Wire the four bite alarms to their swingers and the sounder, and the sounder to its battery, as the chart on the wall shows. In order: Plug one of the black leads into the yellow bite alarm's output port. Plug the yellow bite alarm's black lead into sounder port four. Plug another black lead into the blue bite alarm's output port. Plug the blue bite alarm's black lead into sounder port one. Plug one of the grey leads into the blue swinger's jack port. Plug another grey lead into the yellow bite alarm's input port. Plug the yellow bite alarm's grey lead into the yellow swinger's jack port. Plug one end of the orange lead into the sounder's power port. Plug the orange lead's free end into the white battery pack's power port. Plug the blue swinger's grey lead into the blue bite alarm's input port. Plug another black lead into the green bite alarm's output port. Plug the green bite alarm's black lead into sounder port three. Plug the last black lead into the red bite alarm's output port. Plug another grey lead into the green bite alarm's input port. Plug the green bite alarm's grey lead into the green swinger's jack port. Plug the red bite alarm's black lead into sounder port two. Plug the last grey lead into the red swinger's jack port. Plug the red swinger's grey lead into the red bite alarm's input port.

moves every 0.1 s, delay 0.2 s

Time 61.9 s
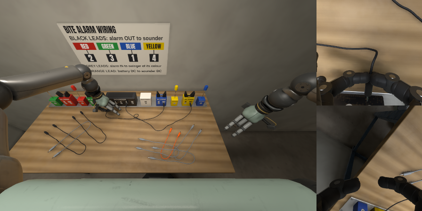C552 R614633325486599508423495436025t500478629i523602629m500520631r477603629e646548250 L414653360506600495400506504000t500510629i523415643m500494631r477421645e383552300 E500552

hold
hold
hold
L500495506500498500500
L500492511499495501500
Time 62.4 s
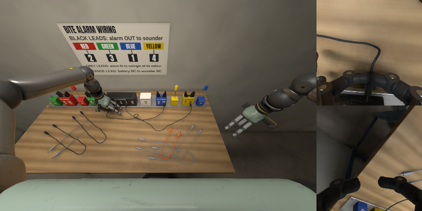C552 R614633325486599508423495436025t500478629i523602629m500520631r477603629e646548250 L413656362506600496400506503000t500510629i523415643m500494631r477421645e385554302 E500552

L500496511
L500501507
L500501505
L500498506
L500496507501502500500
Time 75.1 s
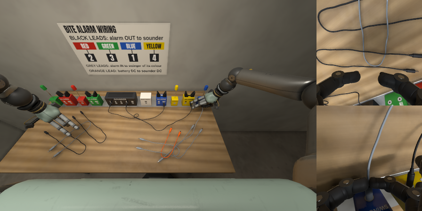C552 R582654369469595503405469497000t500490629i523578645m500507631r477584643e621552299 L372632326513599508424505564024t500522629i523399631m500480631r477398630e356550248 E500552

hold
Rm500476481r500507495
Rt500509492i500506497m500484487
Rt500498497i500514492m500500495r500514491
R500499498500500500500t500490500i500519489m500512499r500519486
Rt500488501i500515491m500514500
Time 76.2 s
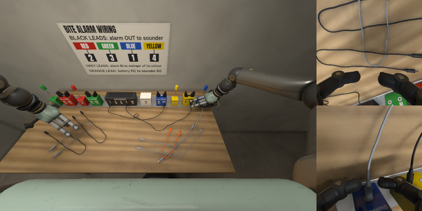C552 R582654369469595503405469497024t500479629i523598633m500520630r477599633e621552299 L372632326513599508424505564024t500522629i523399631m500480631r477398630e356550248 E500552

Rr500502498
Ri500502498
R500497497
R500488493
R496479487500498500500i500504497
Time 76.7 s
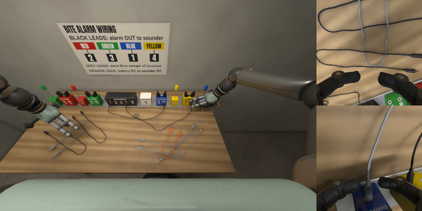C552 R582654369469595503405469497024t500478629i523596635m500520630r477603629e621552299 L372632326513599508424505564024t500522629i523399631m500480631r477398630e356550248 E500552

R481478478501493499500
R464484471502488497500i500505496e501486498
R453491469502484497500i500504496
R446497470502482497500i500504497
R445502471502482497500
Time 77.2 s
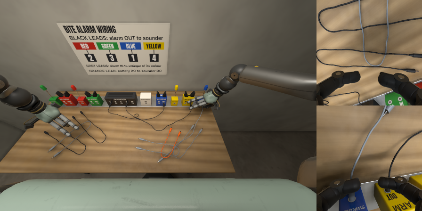C552 R570646359472596502405472484024t500478629i523599632m500520630r477603629e623546297 L372633326513599508424505564024t500522629i523399631m500480631r477398630e356550248 E500552

R445502470503481497500
R446501469504481497500e474498521
R445500469504481497500e469496524
R447500470503482498500e465497524
R446501470503481499500
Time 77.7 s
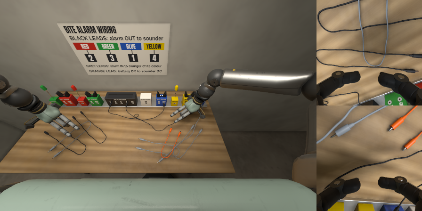C552 R540646343478598498416480450024t500478629i523602629m500520630r477603629e611544307 L372632326513599508424505564024t500522629i523399631m500480631r477398630e356550248 E500552

R446502470504481499500
R446501470505482499500
R447501470505482499500e449499520
R446501470505481499500
R447501471504481500500
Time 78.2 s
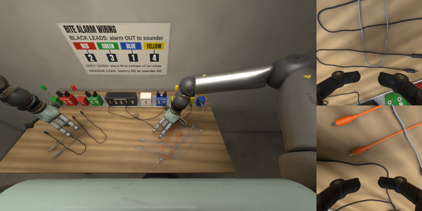C552 R510647327482598499438488422024t500478629i523603629m500520630r477603629e588545319 L372632326513599508424505564024t500522629i523399631m500480631r477398630e357549248 E500552

R450503472504482500500
R460507477504485500500
R469512482503488501500e463507502
R483517490501493501500
R494518495
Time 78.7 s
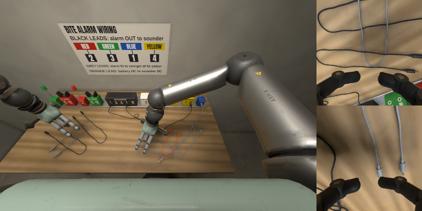C552 R484650313483599501466495406024t500478629i523603629m500520630r477603629e562547323 L373633326513599508424505564024t500522629i523399631m500480631r477398630e357550248 E500552

R499511498
R501504499
hold
hold
R501505498501500501500t500502500m500499500
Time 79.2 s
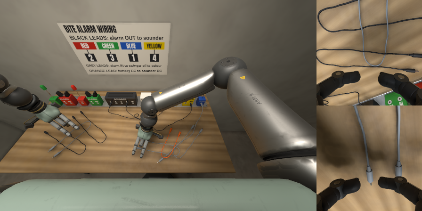C552 R480656311482598500470495405024t500478629i523603629m500520630r477603629e558551323 L373632326513599508424505564024t500522629i523399631m500480631r477398630e357550248 E500552

R501512497t500501500m500498500
R500513497t500505498i500497503m500492496r500496503
R500511498t500502500i500500499m500498500r500500501
R501510499t500503499i500499501m500495498r500499501
R501510499t500506498i500497503m500491497r500496503
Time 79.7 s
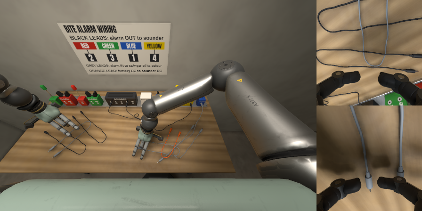C552 R480661310482598501470495405018t500481628i523602630m500516629r477601630e558555323 L373632326513599508424505564024t500522629i523399631m500480631r477398630e357550248 E500552

R501506499t500501501i500502498m500499502r500501499
Rt500503501m500498502
Rt500503502m500498503
Rt500504501
Rt500504500m500496500
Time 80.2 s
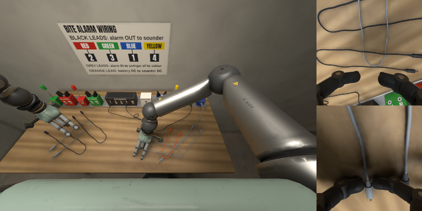C552 R480664310482598501470495405010t500484628i523601630m500512630r477601630e558557323 L373632326513599508424505564024t500522629i523399631m500480631r477398630e357550248 E500552

R501500499t500505500m500495500
Rm500495500
Rt500504497i500498502m500492495r500498502
Rt500509493i500494505m500484487r500496504
Rt500515489m500476481r500494505
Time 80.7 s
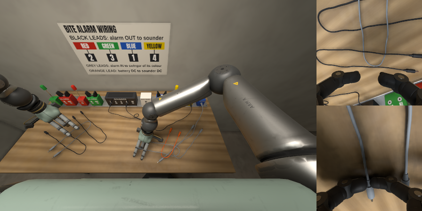C552 R480664310482598501470495405002t500489629i523602629m500508632r477602629e558557323 L373632326513599508424505564024t500522629i523399631m500480631r477398630e357550248 E500552

Rt500512493i500494505m500481488r500494505
Rt500508496i500494505m500486492r500494505
Rt500509495i500494505m500485490r500493505
Rt500510494i500494505m500483489r500493505
R501498500i500493505m500483488r500494504
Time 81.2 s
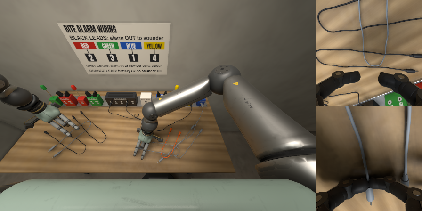C552 R480664310482598501470495405000t500490628i523598634m500506630r477595636e558557323 L373632326513599508424505564024t500522629i523399631m500480631r477398630e357550248 E500552

R501488500t500511493i500493505m500482487r500495503
R501475499t500512493m500481487
R504459500500501500500t500511494i500495503m500483489r500497502e506471501 Le500499502
R511451505500505499500t500507496i500495503m500488492r500495502
R528467515499513497500t500508496i500495503m500487492r500496502
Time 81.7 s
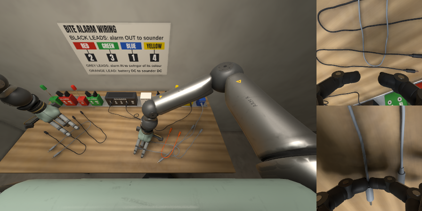C552 R480657310481598501470495405000t500490628i523590639m500506631r477587641e560549323 L373632326513599508424505564024t500522629i523399631m500480631r477398630e357550248 E500552

R544487526499521496500t500509495i500495503m500484490
R552499532498525496500t500511493m500482488r500496502
R554502533498526497500t500508496i500496502m500487492e540497493
R552502532498525497500m500488492
R553501532498526496500r500497501
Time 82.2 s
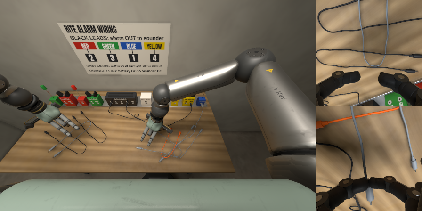C552 R500646323488599504440495420000t500490629i523584643m500506631r477581644e579543321 L373632326513599508424505564024t500522629i523399631m500480631r477398630e357550248 E500552

R552501531497526496500i500498501
R552501532497525497500
R553502533496525497500e526499490
R553502533496526497500
R549502532497524498500
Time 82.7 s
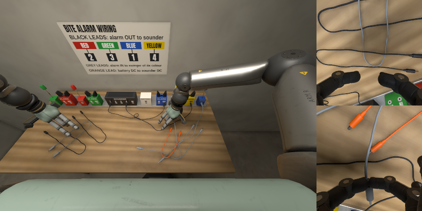C552 R529646341495600502409497458000t500490629i523581644m500507631r477577645e597542315 L373632326514599508424505564024t500522629i523399631m500480631r477398630e357549248 E500552

R546504531497522498500
R532508526498515499500
R518513521499508500500
R509516517500504499500
R504515514
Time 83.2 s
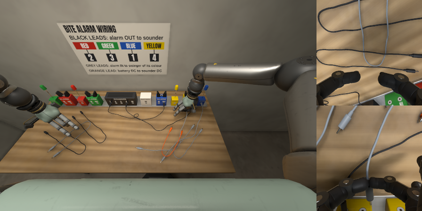C552 R551650357498600497400498495000t500490629i523580644m500507631r477577645e601546313 L372632326513599508424505564024t500522629i523399631m500480631r477398630e356550248 E500552

R501508508
hold
R501500498
hold
hold
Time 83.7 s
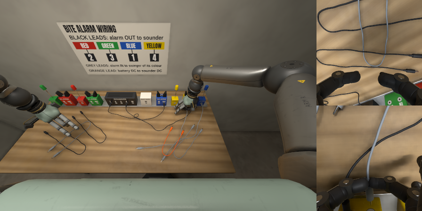C552 R553655363499600497400499497000t500490629i523580644m500507631r477577645e598549315 L372632326513599508424505564024t500522629i523399631m500480631r477398630e357550248 E500552

hold
hold
hold
R500499499500501501500
hold
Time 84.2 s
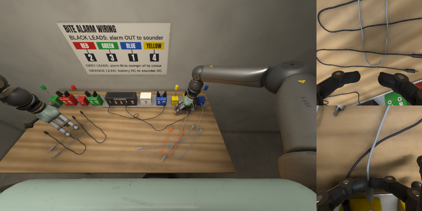C552 R553655362499600497400499497000t500490629i523580644m500507631r477577645e598549315 L372632326513599508424505564024t500522629i523399631m500480631r477398630e357550248 E500552

R501500499500500500500
hold
R501497501
R502494504501500500500
R502494507502500500500
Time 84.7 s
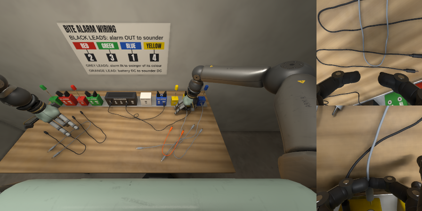C552 R552655363498600497400498498000t500490629i523580644m500507631r477577645e598549315 L372632326513599508424505564024t500522629i523399631m500480631r477398630e357550248 E500552

R502499507e493497503
R501502506
R501500506
R500498506501500500500
R500495508t500508495m500486491
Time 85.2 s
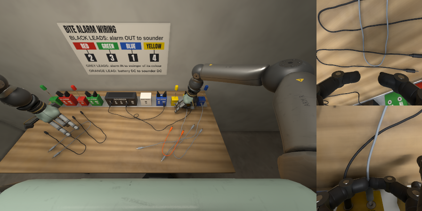C552 R553655366499600498400499498000t500490629i523580644m500507631r477577645e596548316 L372632326513599508424505564024t500522629i523399631m500480631r477398630e357550248 E500552

R500495510502499501500t500510493m500484489
R500496510t500511492m500482487
R501496511504500500500t500513491m500479485
R501496512508500500500t500514490m500478483
R501496510508501501500t500516488m500476480
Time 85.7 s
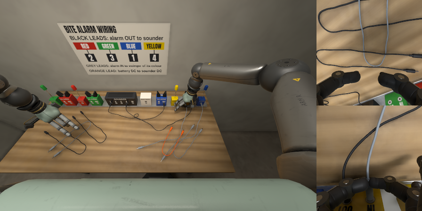C552 R552654369498600499400498497000t500490629i523580644m500507631r477577645e595548317 L372632326513599508424505564024t500522629i523399631m500480631r477398630e357550249 E500552

Rm500475480
R500496506502500501500
R500498500499499500500
R500499497498499500500
hold
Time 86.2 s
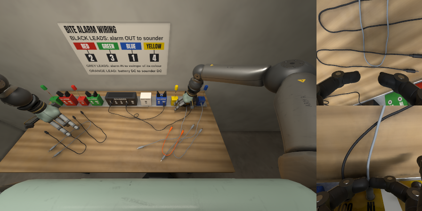C552 R552654370498600506400498497000t500490630i523580644m500507632r477577645e597548316 L372632327513599508424505564024t500522629i523399631m500480631r477398630e357550249 E500552

hold
hold
Rt500514490i500502499m500478483r500503499
Rt500504495i500510494m500491491r500512494
Rt500493499i500514492m500507498r500514492
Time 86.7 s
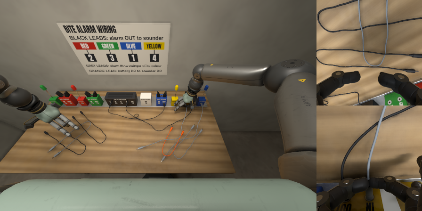C552 R552654369498600504400498496000t500490630i523580644m500507632r477577645e598548315 L372632326513599508424505564024t500522629i523399631m500480631r477398630e357550248 E500552

Rt500488500i500518488m500513499r500517490
Rt500487501i500514489m500515500r500515490
Rt500492500i500508494m500510501r500511491
Rt500497500i500504496m500504501r500506495
Ri500502498r500504497
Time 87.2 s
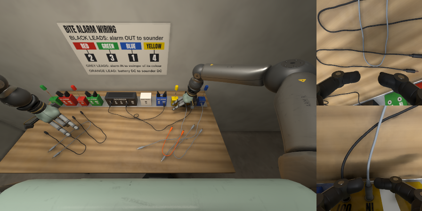C552 R552654369498600504400498496021t500480629i523599632m500519630r477599633e598548315 L372632326513599508424505564024t500522629i523399631m500480631r477398630e357550248 E500552

Rm500499500
Rr500502498
R501494496
R501485491r500502498
R494479483500495500500
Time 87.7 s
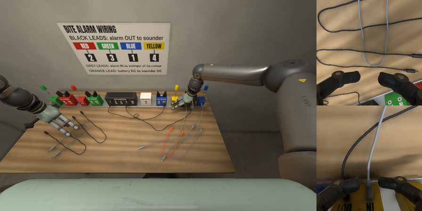C552 R552654369498600504400498496024t500478629i523602629m500520631r477601631e598548315 L372632326513599508424505564024t500522629i523399631m500480631r477398630e357550248 E500552

R482480472501486500500
R471485465501479501500
R465494463501474501500e495492502
R462500464502472501500e489493505
R460502464502471502500
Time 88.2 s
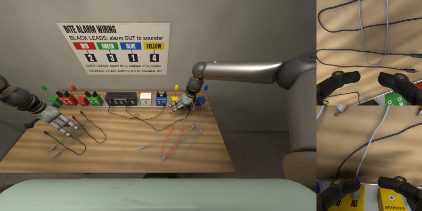C552 R543645356496600505404498473024t500478629i523602629m500520631r477601631e601542313 L372632326513599508424505564024t500522629i523399631m500480631r477398630e357550248 E500552

R462502464501472502500
R462501464501471502500
R461501463501471502500
R462501464500472502500
R462501465500472502500e472499509
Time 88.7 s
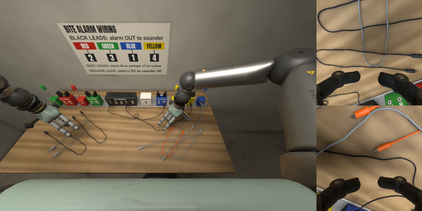C552 R521646337491599505433497426024t500478629i523602629m500520631r477601631e591541317 L372632326513599508424505564024t500522629i523399631m500480631r477398630e357550248 E500552

R461501465500471502500e468499509
R461501464500471502500e467501509
R462501465500472503500e465502507
R462501466500472503500e461502505
R463501466499472502500e461503504
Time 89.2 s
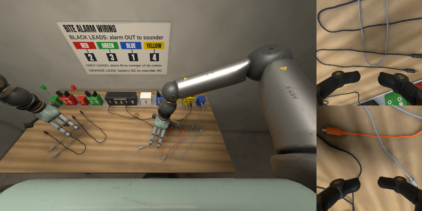C552 R499647318486599499481496402024t500478629i523602629m500520631r477601631e574541322 L373632326513599508424505564024t500522629i523399631m500480631r477398630e357550248 E500552

R467504470499475502500e462503502
R475511477499481502500e468508500
R484516484499488501500e480513501
R493518492500494501500
R499514497
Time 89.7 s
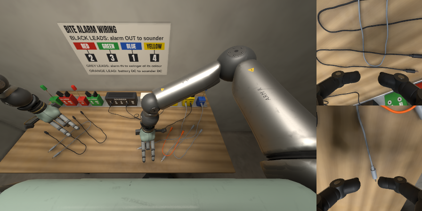C552 R481651302485598490526494404024t500478629i523602629m500520631r477601631e556545323 L373632326513599508424505564024t500522629i523399631m500480631r477398630e357550248 E500552

R501507499
hold
hold
R499506497t500502500m500498500r500502498
R498512496t500501499m500498499
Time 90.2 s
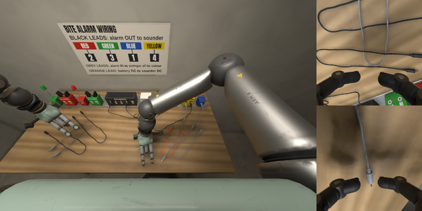C552 R480656301485598490529495404024t500478629i523602629m500520631r477601631e554548323 L373632326513599508424505564024t500522629i523399631m500480631r477398630e357550248 E500552

R499513496t500505498i500497503m500492497r500499500
R500512498t500502500i500501500m500498500r500502498
R501511499t500503499i500499501m500496499r500502498
R501510499t500499501i500501499m500501502r500505496
R501506499t500503500m500497501
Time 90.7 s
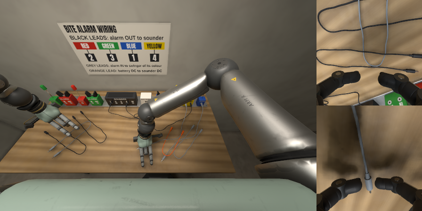C552 R479662300485598490529495404016t500481628i523602629m500515629r477598633e552553323 L373632326513599508424505564024t500522629i523399631m500480631r477398630e357550248 E500552

Rt500504501m500496501
R501500499
Rt500504500m500495500
Rt500504500m500495500
Rt500504500m500495500
